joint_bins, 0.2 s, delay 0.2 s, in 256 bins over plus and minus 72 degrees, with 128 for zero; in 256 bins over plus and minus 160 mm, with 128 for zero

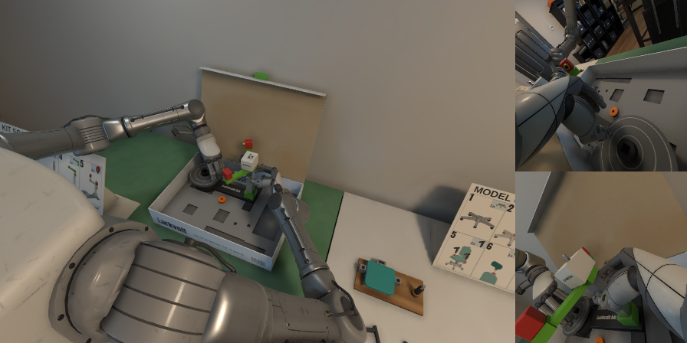R joints 20 39 -38 98 88 -14 34, 637 -94 971, 3 97 -24, 100 -3 1, 18, tips 16 34 134, 26 68 135, 6 68 135, -11 43 66. L joints 52 26 -46 71 98 -86 -84, 614 56 934, -5 -13 -99, 58 81 -13, 39, tips 14 -23 134, 25 -78 135, 7 -79 136, -11 -43 71. Torso joints 874. Base. Camera 19 -368 1678, 65 26 -72, 39 -92 2

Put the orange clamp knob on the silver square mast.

128 128 128 128 128 128 128 9 128 128 128 128 128 128 128 128 128 128 128 126 128 125 124 127 125 129 128 98 128 128 128 128 128 128 128 128 128 128 128 128 128 128 128 128
